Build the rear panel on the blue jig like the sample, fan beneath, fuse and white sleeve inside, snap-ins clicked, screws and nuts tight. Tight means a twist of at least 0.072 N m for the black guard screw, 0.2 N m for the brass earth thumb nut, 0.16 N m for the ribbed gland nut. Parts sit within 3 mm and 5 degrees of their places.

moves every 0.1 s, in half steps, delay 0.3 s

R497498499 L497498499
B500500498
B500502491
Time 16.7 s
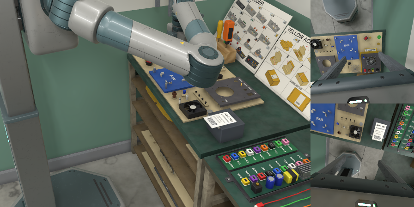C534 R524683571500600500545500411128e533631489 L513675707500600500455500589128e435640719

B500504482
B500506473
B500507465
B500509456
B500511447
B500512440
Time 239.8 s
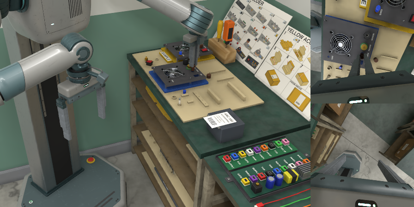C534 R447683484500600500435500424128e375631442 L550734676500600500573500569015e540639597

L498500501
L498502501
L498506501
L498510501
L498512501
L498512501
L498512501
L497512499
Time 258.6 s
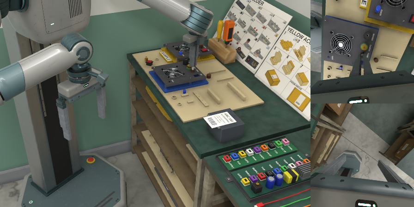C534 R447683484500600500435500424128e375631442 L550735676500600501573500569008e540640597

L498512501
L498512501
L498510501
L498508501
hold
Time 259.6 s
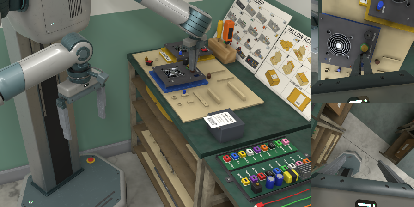C534 R447683484500600500435500424128e375631442 L550740676500600500573500569008e539643597

hold
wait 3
L498498501500500500509
hold
hold
hold
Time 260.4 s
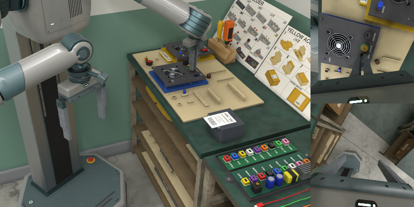C534 R447683484500600500435500424128e375631442 L550740676500600500573500569008e539643597

L500496500
L500488500
L506478501500502500518
L528472503500510500500
L557480505498522501500
L585504508498538501500
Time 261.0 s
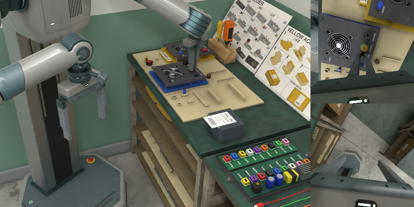C534 R447683484500600500435500424128e375631442 L550739676500600500573500569018e539642597

L595530509500546500500
L585546508499546498500
L563548504499538498500
L537536504501526497500e497524521
L518524502501518497500
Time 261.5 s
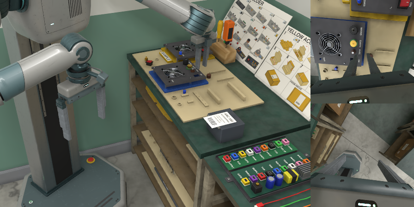C534 R447683484500600500435500424128e375631442 L564739677499600500586501551035e540645602

hold
hold
hold
L500506500
L500514500
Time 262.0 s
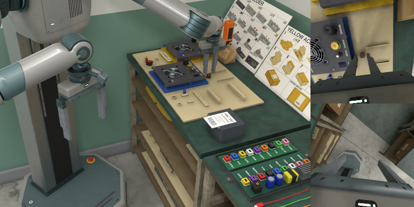C534 R447683484500600500435500424128e375631442 L571745678500600500593500536035e540648605

L498522501
L498524501
L496520501
L498514501
hold
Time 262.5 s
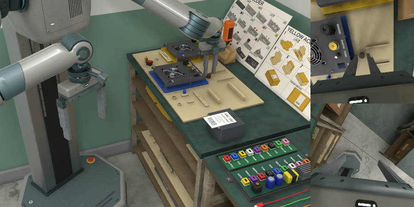C534 R447683484500600500435500424128e375631442 L572748677500600500593500536035e539650606

L500502500
hold
L498498501500500500465
L498498501
hold
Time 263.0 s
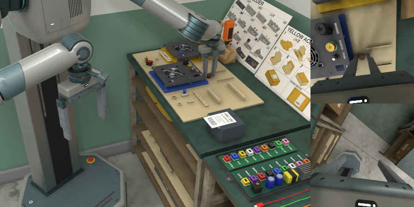C534 R447683484500600500435500424128e375631442 L572751677500600500593500536035e538651607

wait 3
L497492499
L497484499
L492464498
L480446499
L455434497e505462465
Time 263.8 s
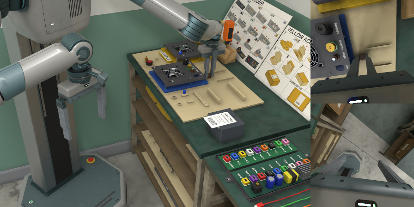C534 R447683484500600500435500424128e375631442 L571750678500600500593500536022e538651606

L431432494500498500500
L415440492
L413452493
L425470495
L440488497
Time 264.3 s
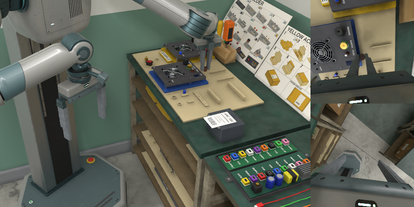C534 R447683484500600500435500424128e375631442 L562738677501600500593499536022e539644599

L462502497
L480508499
L491508501
L497504502
L498500501500498500500
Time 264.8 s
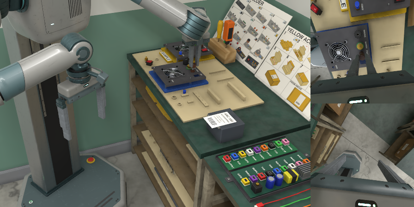C534 R447683484500600500435500424128e375631442 L550735675500600500593500536022e537645595

hold
hold
hold
L498500501
L499502503
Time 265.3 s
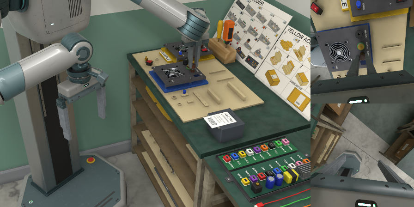C534 R447683484500600500435500424128e375631442 L550735676500600500593500537022e537645595

L499506503
L498510501
L498512501
L498514501
L498512501
L498510501
L498508501
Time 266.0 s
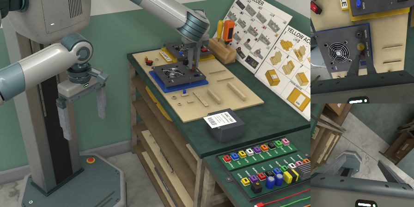C534 R447683484500600500435500424128e375631442 L550737676500600500593500537022e536647596

L498506501
L498504501
L498504501e503494501
Le503494501
L498504501
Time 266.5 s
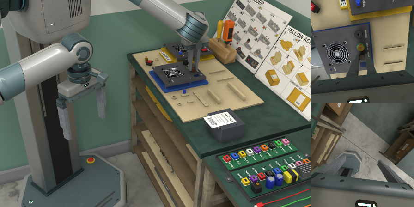C534 R447683484500600500435500424128e375631442 L550740676500600500593500537022e536648596

L498506501
L498500501
hold
hold
hold
hold
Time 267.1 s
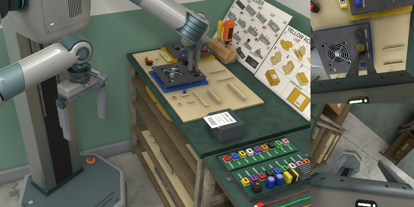C534 R447683483500600500435500424128e375631442 L550740676500600500593500537022e536647596

hold
L498506501
L498512501
L498518501
L498522501
L500524500
L500526500
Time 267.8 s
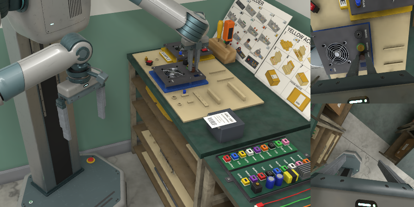C534 R447683483500600500435500424128e375631442 L550740676500600500593500537022e536648597

hold
hold
L500516500
L498506501
L498502501
L498500501498500501510
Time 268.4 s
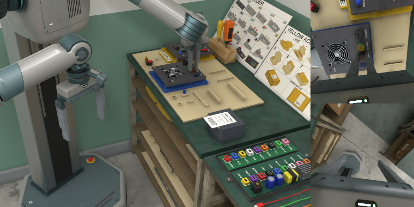C534 R447683483500600500435500424128e375631442 L550740676500600500593499537022e536648597

L498500501500500500509
L498496501
L498480501
L497466502500498500516
L486456507500484500500
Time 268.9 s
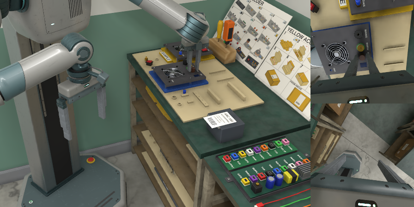C534 R447683484500600500435500424128e375631442 L550740676500600500593500537031e536648596

L469456518500464500500e521462510
L444470535500436500500e528464527
L423486550500416500500e531472546
L408502557498404501500e531482561
L405506559498400501500e531486571
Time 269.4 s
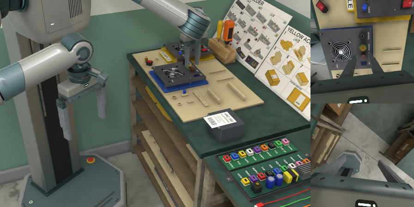C534 R447683483500600500435500424128e375631442 L546733678500600501585500553047e539642598

L404512557500398500500e529488582
L404516557500398500500e528490588
L404520557500398500500e524492597
L405522559500398500500e521494606
L404522557499398503500
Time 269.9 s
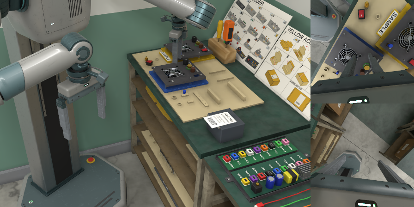C534 R447683484500600500435500424128e375631442 L526734691500600500526500597047e546639614

L405522556499398503500
L410522553498398501500
L420520549500400500500e501484620
L431516541500412500500e498480608
L445512532501426502500
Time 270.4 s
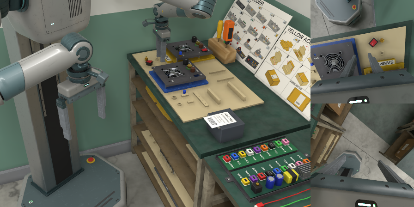C534 R447683484500600500435500424128e375631442 L506740703500600500451500587047e549638639

L462510523501448502500
L477506513500464500500
L489502505500482500500
hold
hold
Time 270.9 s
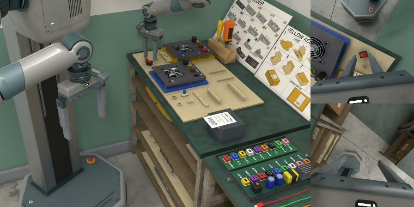C534 R447683484500600500435500424128e375631443 L495743710500600500414500551047e548635658

hold
L497508502500498500500e497524481
L497516502e488552465
L497526502e480576448
L497528499e476580446
L497522499e480558460
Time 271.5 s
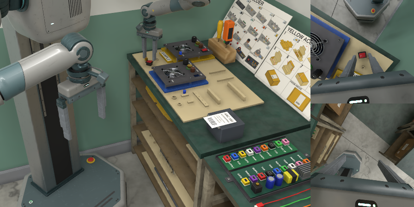C534 R447683484500600500435500424128e375631442 L495744710500600500412500548047e547638656

Le490530478
hold
hold
hold
L498498501500498500460
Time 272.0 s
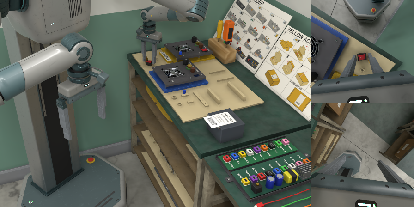C534 R447683484500600500435500424128e375631442 L494748710500600500412500547047e544649650

L498498501500498500460
L498498501500500500462
hold
hold
hold
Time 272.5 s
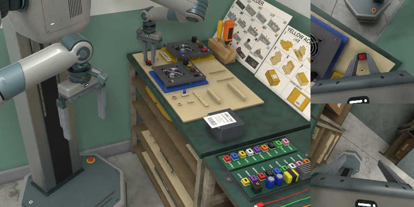C534 R447683484500600500435500424128e375631442 L494748710500600500412500547034e544649650

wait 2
L497492499
L497486499
L497476499
L502468499500498500500
L515456490500492500500
L535450474499484498500
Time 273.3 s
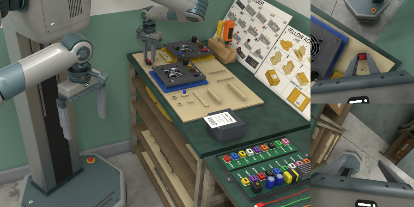C534 R447683484500600500435500424128e375631442 L494746710500600500412500547034e544648649

L561454452500474500500
L588464434500468500500
L603474421500462500500
L610476419500460500500
L608478417499458498500
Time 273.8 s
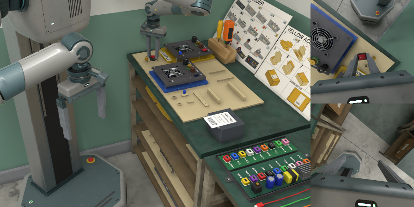C534 R447683484500600500435500424128e375631442 L504737703500600500406500535034e550636641

L610478419499460498500
L610480419499460498500e506396431
L610480419502460499500e500398440
L611482418502460499500e496410445
L608486417501460497500e491426448
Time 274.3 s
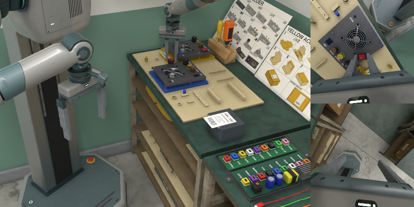C534 R447683484500600500435500424128e375631442 L528733685500600500400500506034e553615624

L600496426499460498500e488464438
L583506437499460498500e484504433
L554522459500466500500e483542435
L526536478499472498500e483566446
L507534493499482498500e488560467
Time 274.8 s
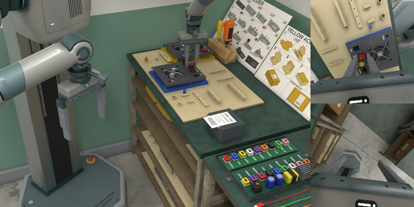C534 R447683484500600500435500424128e375631442 L550731669500600500403500476034e552602611

L500522500e490548478
L498510501e494526487
hold
hold
hold
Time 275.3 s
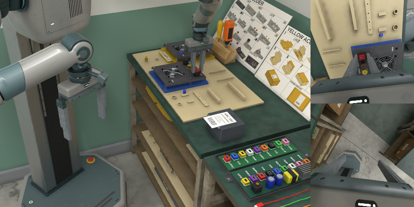C534 R447683484500600500435500424128e375631442 L554737666500600500407500463034e549612604

L498498501
hold
L498500501e496508491
L498502501e493520486
L498506501e491528482
L498510501e491528482
L498512501e491528487
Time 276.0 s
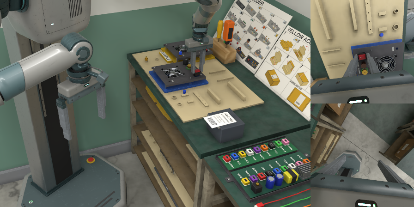C534 R447683484500600500435500424128e375631442 L554737666500600500407500463034e549614603

L498512501e491526487
L498514501500500500500e491526487
L498514501e490528485
L498510501e489528483
L498506501e489528488
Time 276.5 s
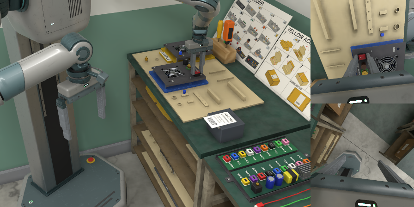C534 R447683484500600500435500424128e375631442 L554740666500600500407500463034e547620600

L498504501
L498504501
L498504501
L498504501
L498498501
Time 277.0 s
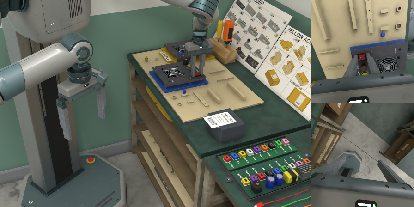C534 R447683484500600500435500424128e375631442 L554742666500600500407500463034e545625599

hold
hold
hold
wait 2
L498506501
L498512501
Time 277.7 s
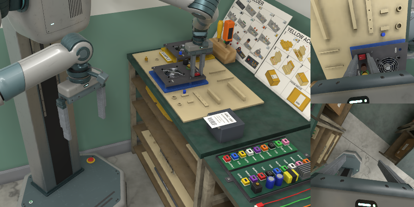C534 R447683484500600500435500424128e375631442 L554742666500600500407500463034e545625598

L498518501
L498522501
L498524501e492526496
L498526501e489532491
Le489532491
hold
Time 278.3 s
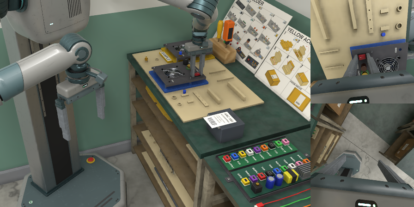C534 R447683483500600500435500424128e375631442 L554742666501600500407501463034e545626599

hold
hold
L499520498
L499518498
L500516500
hold
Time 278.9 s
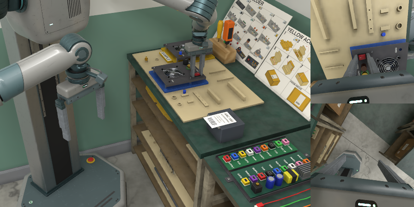C534 R447683483500600500435500424128e375631442 L554742666501600500407501463034e544628597

L498516501
hold
hold
L497518499
hold
L498520501
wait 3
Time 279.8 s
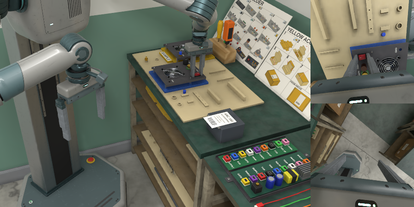C534 R447683483500600500435500424128e375631442 L554742666501600500407501463034e544627597

L498512501
L498506501
L498502501
L498500501500500500510
L498500501500500500509
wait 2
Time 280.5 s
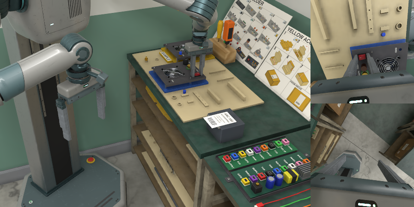C534 R447683483500600500435500424128e375631442 L554742666500600500407500463034e544627597

hold
L498494501
L498488501
L498486501
hold
L497494499
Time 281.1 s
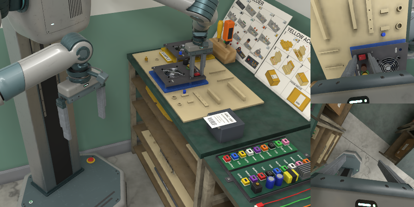C534 R447683484500600500435500424128e375631442 L554742666500600500407500463043e544627597

hold
L498498501500500500485
hold
hold
hold
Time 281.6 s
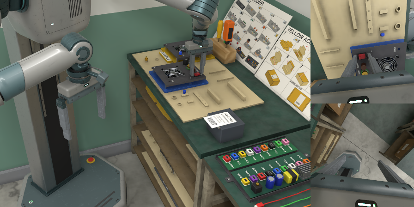C534 R447683484500600500435500424128e375631442 L554740666500600500407500463040e544626596

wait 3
L500502500
L500504500
L498504501
L498504501
L498504501
L497504499
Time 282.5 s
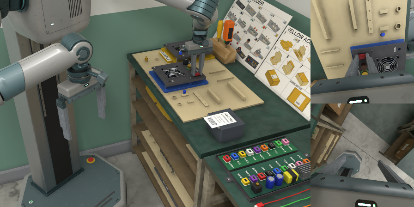C534 R447683484500600500435500424128e375631442 L554741666500600500407500463028e544626597

L498498501
hold
hold
hold
hold
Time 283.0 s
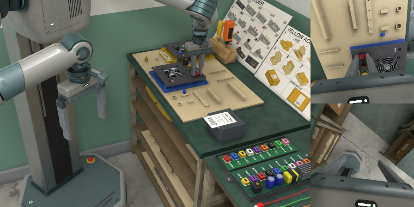C534 R447683483500600500435500424128e375631442 L554741666500600500407500463028e544627597

hold
L497506499
L497514499
L497520499
L497528499
L497530499
L498532501
L498532501
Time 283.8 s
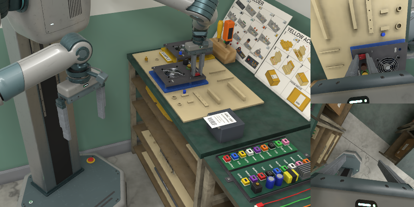C534 R447683483500600500435500424128e375631442 L554741666501600500407501463028e544627597

hold
hold
L498520501
L498508501
L498504501
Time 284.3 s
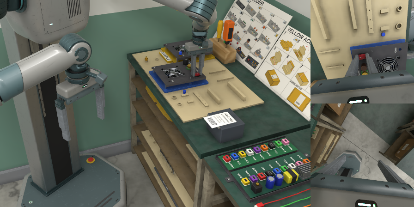C534 R447683483500600500435500424128e375631443 L554742666500600500407500463028e544628597

L498500501
hold
L498498501
L498492501
L498484501
